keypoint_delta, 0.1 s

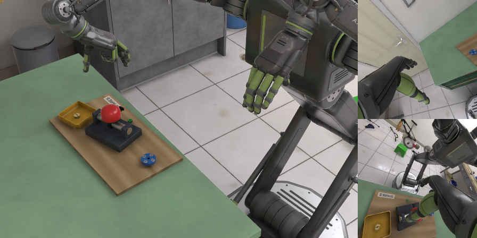R -238 824 1261, 0 100 -1, 95 1 30, 96, tips 15 -10 123, 24 104 125, 6 104 125, -10 41 66, -21 39 59. L 166 663 892, 0 100 0, 76 0 65, 96, tips 15 12 123, 21 -106 124, 4 -106 125, -13 -107 122, -28 -104 102. Base. Camera 1847, -2 63 77, 100 3 0

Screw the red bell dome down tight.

R499498517505500488494500516t500500500i500500500m500500500r500500500l500500500 L500500500 B500500500
